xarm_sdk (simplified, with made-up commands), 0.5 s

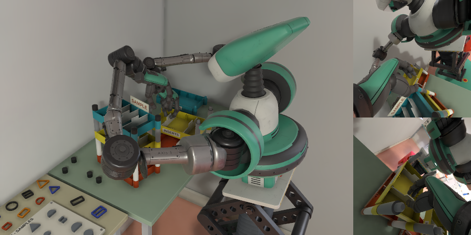R 421 -124 168, -7 19 -98, -100 0 7, 13, tips 15 33 124, 24 61 126, 7 61 126, -10 41 57, -22 41 53. L 342 91 349, -3 -9 -100, 61 79 -9, 24, tips 15 -28 124, 24 -66 125, 6 -66 125, -10 -40 66, -21 -40 59. Base. Camera -197 1023 978, 38 -75 -53, -88 -47 3
right.set_servo_cartesian([420.8, -123.9, 168.3, 175.7, 11.1, -91.0])
right.set_gripper_position(118)
right.move_thumb(15.3, 32.7, 124.4)
right.move_index(23.7, 60.9, 125.7)
right.move_middle(6.6, 61.0, 125.5)
right.move_ring(-9.9, 41.1, 57.2)
right.move_little(-22.0, 40.6, 52.6)
left.set_servo_cartesian([342.4, 90.9, 348.8, -174.8, 1.7, 142.6])
left.set_gripper_position(208)
left.move_thumb(15.0, -27.5, 124.4)
left.move_index(23.7, -66.2, 125.4)
left.move_middle(6.5, -66.0, 125.0)
left.move_ring(-10.0, -39.7, 65.6)
left.move_little(-21.2, -39.6, 59.3)
base.move(0.0, 0.0, 0.0)

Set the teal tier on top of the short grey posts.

right.set_servo_cartesian([421.4, -127.5, 242.2, 177.8, 7.4, -102.2])
right.set_gripper_position(267)
right.move_thumb(15.3, 24.7, 124.4)
right.move_index(24.2, 69.9, 125.7)
right.move_middle(6.6, 69.2, 125.6)
right.move_ring(-9.9, 40.0, 63.2)
right.move_little(-21.0, 39.6, 58.6)
left.set_servo_cartesian([342.2, 90.9, 348.8, -174.8, 1.7, 142.6])
left.move_thumb(15.1, -27.7, 124.3)
left.move_middle(6.4, -66.1, 125.0)
left.move_ring(-10.0, -39.7, 65.7)
left.move_little(-21.7, -39.5, 59.3)
base.move(0.1, 0.0, 0.0)
